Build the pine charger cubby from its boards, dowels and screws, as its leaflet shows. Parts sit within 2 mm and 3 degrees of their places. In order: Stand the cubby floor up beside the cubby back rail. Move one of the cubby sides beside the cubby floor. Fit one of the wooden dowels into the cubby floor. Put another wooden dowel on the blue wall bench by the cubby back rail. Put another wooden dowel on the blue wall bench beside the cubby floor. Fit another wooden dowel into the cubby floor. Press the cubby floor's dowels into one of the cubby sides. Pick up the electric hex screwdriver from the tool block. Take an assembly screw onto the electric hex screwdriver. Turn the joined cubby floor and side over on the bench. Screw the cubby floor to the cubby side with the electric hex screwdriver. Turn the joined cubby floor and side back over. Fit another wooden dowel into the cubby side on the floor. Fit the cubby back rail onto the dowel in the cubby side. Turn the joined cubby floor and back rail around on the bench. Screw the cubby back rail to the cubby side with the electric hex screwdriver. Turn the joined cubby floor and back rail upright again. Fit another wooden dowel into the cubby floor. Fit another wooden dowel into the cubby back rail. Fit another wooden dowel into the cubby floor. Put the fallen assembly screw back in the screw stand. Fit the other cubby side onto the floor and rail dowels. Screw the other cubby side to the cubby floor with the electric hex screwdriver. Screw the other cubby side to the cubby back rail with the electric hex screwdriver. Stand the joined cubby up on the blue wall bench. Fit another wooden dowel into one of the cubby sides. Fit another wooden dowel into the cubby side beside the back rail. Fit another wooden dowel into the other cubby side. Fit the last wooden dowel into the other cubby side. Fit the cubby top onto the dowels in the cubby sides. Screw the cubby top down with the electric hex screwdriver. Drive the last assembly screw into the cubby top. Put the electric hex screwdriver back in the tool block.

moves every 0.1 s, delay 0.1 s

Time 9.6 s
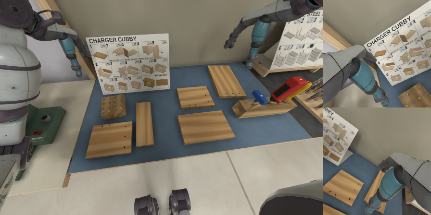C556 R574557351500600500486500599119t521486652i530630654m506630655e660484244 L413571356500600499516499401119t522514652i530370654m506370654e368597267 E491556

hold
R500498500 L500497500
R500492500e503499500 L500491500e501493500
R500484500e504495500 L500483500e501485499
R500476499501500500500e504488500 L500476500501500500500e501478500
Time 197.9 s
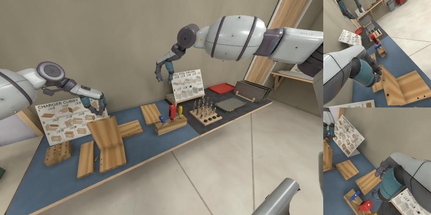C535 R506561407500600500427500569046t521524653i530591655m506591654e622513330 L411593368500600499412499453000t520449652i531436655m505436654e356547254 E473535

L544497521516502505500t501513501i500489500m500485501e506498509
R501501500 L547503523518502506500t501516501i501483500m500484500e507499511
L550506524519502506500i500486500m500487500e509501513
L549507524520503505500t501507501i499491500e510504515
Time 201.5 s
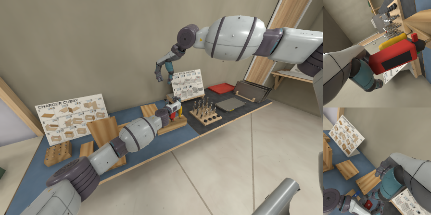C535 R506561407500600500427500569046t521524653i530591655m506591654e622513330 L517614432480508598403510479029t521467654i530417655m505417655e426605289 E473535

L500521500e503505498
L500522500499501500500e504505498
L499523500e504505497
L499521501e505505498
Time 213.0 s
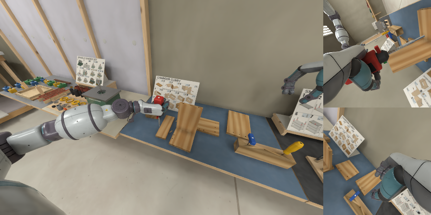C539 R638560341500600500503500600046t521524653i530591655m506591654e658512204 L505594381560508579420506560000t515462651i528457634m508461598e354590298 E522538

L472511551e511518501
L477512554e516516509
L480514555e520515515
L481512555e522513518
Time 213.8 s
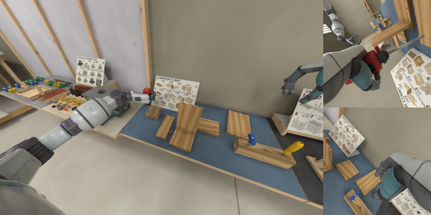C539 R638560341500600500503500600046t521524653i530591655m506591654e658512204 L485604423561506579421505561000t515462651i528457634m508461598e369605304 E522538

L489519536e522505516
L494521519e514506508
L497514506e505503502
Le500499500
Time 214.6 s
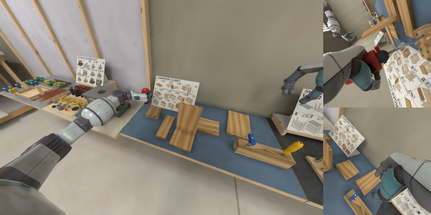C539 R638560341500600500503500600046t521524653i530591655m506591654e658512204 L479613439560507580420505560000t515462651i528457634m508461598e379609311 E522538

L510499502
L523499504
L530502505
L528505505
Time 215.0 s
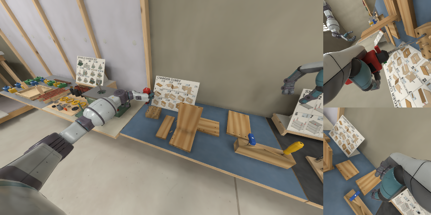C539 R638560341500600500503500600046t521524653i530591655m506591654e658512204 L484614440560507580420505560000t515462651i528457634m508461598e382609313 E522538

L520509503
L512510502
L505508500
hold
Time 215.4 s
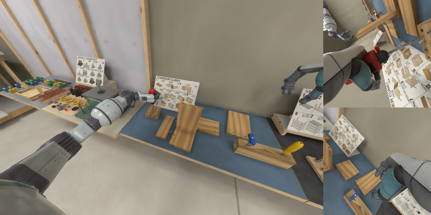C539 R638560341500600500503500600046t521524653i530591655m506591654e657512204 L492617441560507580420505560000t515462651i528457634m508461598e388611315 E522538

hold
hold
L501501499
L500502498
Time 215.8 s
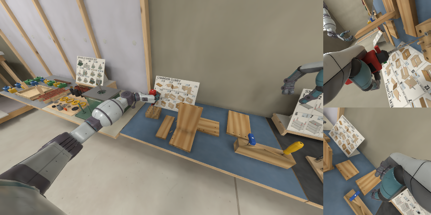C539 R638560341500600500503500600046t521524653i530591655m506591654e658512204 L493618441560507580420505560000t515462651i528457634m508461598e389612315 E522538

L500502498
L500501499
L500501500
L500502500
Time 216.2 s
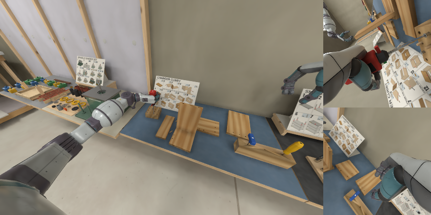C539 R638560341500600500503500600046t521524653i530591655m506591654e658512204 L493619441560507580420505560000t515462651i528457634m508461598e389612315 E522538

L500503500
L500504500
L500505500
L500506500
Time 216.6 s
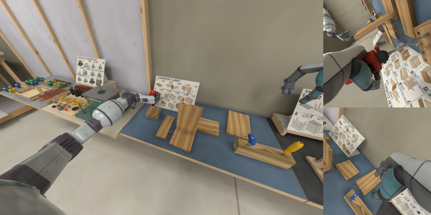C539 R638560341500600500503500600046t521524653i530591655m506591654e658512204 L493620441560507580420505560000t515462651i528457634m508461598e389613315 E522538

L500505500
hold
hold
L500501500
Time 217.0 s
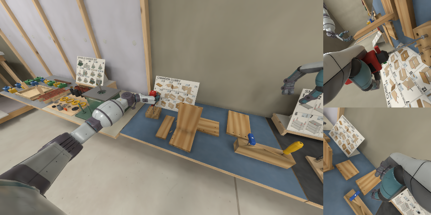C539 R638560341500600500503500600046t521524653i530591655m506591654e658512204 L493620441560508580420505560000t515461651i528457634m508461598e389612316 E522538

L500499501
L500497501
L500495500
L500492499
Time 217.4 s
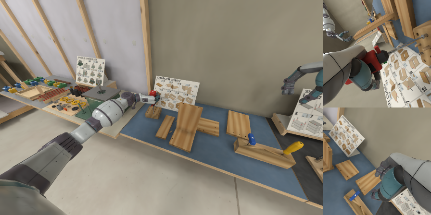C539 R638560341500600500503500600046t521524653i530591655m506591654e658512204 L493620441560508580420505560000t515461651i528457634m508461598e389612315 E522538

L500489499
L500486500
L500483500
L500481500
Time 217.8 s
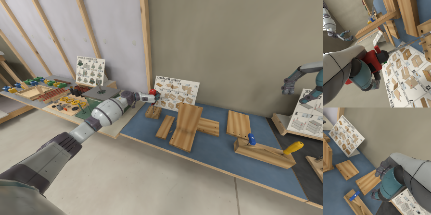C539 R638560341500600500503500600046t521524653i530591655m506591654e658512204 L493616441560507580420505560000t514460651i528458634m508461598e388611316 E522538

L499481500
L499481500t509471488
L500481499t507470487
L500482499t506470486
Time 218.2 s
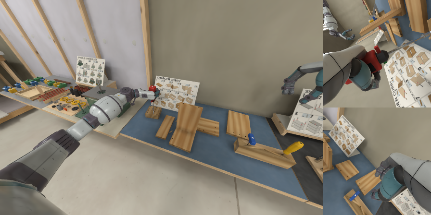C539 R638560341500600500503500600046t521524653i530591655m506591654e658512204 L493609441560507580420505560000t514456649i528459634m508460598e386608317 E522538

L500485500t505471486i499507494
L500491500t504471486i499506495
Lt504472486
hold
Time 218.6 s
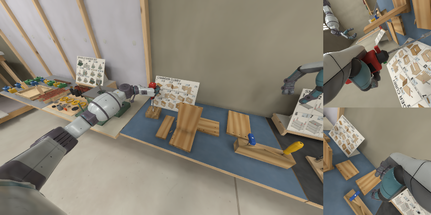C539 R638560341500600500503500600046t521524653i530591655m506591654e658512204 L493603441560507580420505560000t514451645i528459633m508459598e384605318 E522538

hold
R480500504502502507500
R460500508503503515500
R449501510504503518500
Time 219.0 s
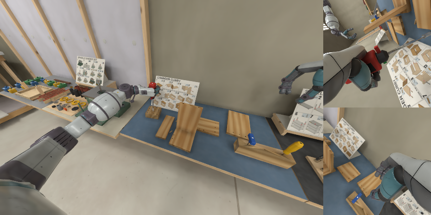C539 R633560343494600502505499600046t521524653i530591655m506591654e658512204 L493603441560507580420505560000t514449643i528460632m508459598e384605318 E522538

R449501511504503519500e500503507
R449501510504504519500e500503507
R449501510504504519500e500503507
R449502510504504519500e500504509
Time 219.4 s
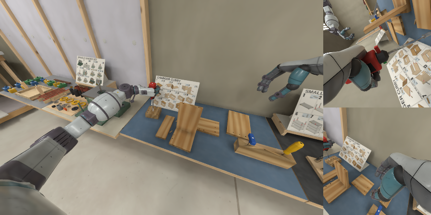C539 R611560348469595508511495599046t521524653i530591655m506591654e658514207 L493603441560507580420505560000t514449643i528460632m508459598e384605318 E522538

R450502510505504520500e500505509
R451503510505503520500
R453508510504503519500 L500500499499500501500
R458515510504504519500
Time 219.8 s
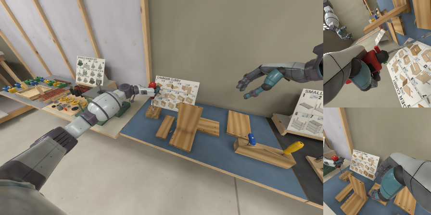C539 R590560353447583516518492598046t521524653i530591655m506591654e658515211 L493603441560507580420505560000t514449643i528460632m508459598e384605318 E522538

R463523510504504519500e500514515
R473534511505504520500e501518514 L500500500
R480543511505504519500e502522516
R490550510504503518500e501528515
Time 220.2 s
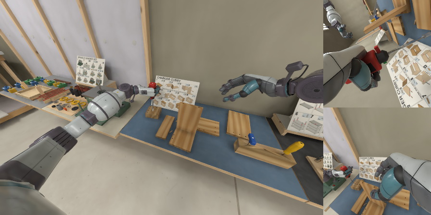C539 R576570358429566524525492596046t521524653i530591655m506591654e658520217 L493603441560507580420505560000t514449643i528460632m508459598e384605318 E522538

R496554509504503516500e501536514
R501548509503503514500e501542510
R500544506502502512500e502548505
R501537507503502511500e501554501
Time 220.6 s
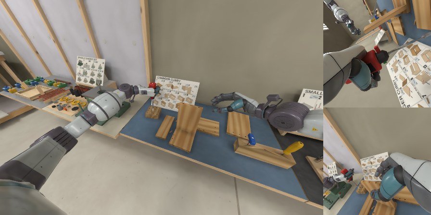C539 R573590362418549530530494595046t521524653i530591655m506591654e658533223 L493603441560507580420505560000t514449643i528460632m508459598e384605318 E522538

R501538506503502510500e498554501
R503541507503503510500e497550502
R503542508503503511500e495543506
R502548509503503513500e492540511
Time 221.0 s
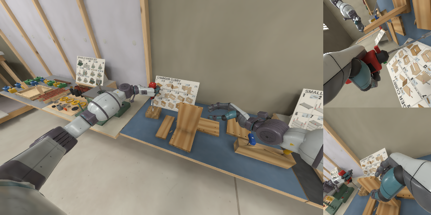C539 R573605365413536534534494594046t521524653i530591655m506591654e658553225 L493603441560507580420505560000t514449643i528460632m508459598e384605318 E522538

R501555510503503514500
R500558510503503515500
R501559510503504515500
R500559511503504515500e479544523
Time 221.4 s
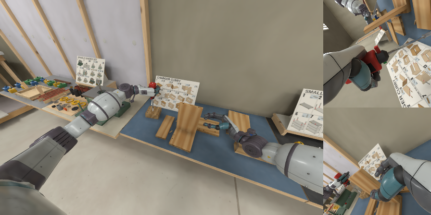C539 R573627369409517538538497592046t521524653i530591655m506591654e654568232 L493603441560507580420505560000t514449643i528460632m508459598e384605318 E522538

R498556511503504514500e476543525
R490540512502503511500
R484524511501502506500
R487507508
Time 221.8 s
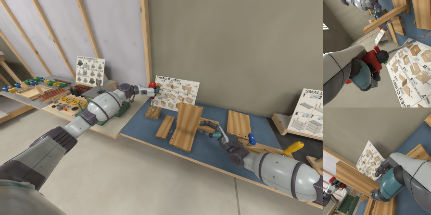C539 R571645373409499542542501591046t521524653i530591655m506591654e645585241 L493603441560507580420505560000t514449643i528460632m508459598e384605318 E522538

R495503502500501501500
R500499500
hold
R499500501
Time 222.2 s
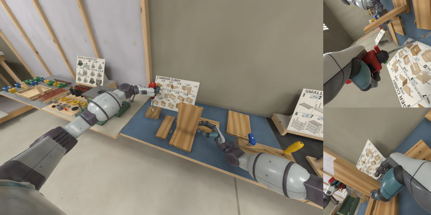C539 R568647375409498542542501591046t521524653i530591655m506591654e642588244 L493603441560507580420505560000t514449643i528460632m508459598e384605318 E522538

R495502507499501498500
R489503513499501496500
R481502515
R476501514500501499500
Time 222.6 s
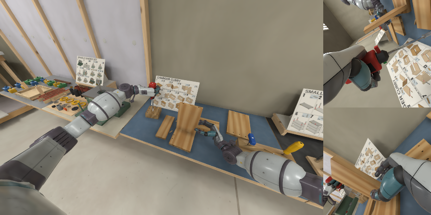C539 R566648378410501543543500590046t521524653i530591655m506591654e641589245 L493603441560507580420505560000t514449643i528460632m508459598e384605318 E522538

R474501512
R474500512e488510512
R474499512e487508513
R475500511
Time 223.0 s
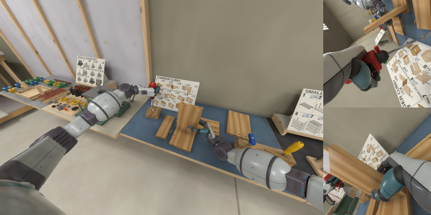C539 R555648384410501544544500590046t521524653i530591655m506591654e636594250 L493603441560507580420505560000t514449643i528460632m508459598e384605318 E522538

R484501507
hold
R501499500
hold
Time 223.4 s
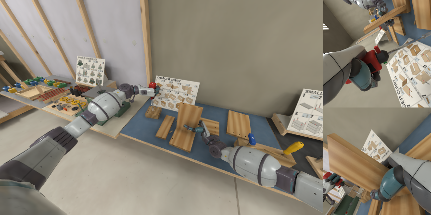C539 R550649386410501544544500590046t521524653i530591655m506591654e632596254 L493603441560507580420505560000t514449643i528460632m508459598e384605318 E522538

hold
hold
Rt500504500i500497500m500497500
Rt500506500i500495500m500495500
hold
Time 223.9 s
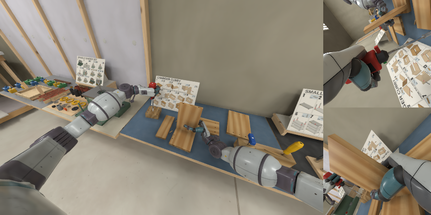C539 R550649386410501544544500590045t521525653i530591655m506591654e632596253 L493603441560507580420505560000t514449643i528460632m508459598e384605318 E522538

Rt500505500i500495500m500495500
Rt500504500i500495500m500495500
Rt500504500i500495500
Rt500505500i500495500m500495500
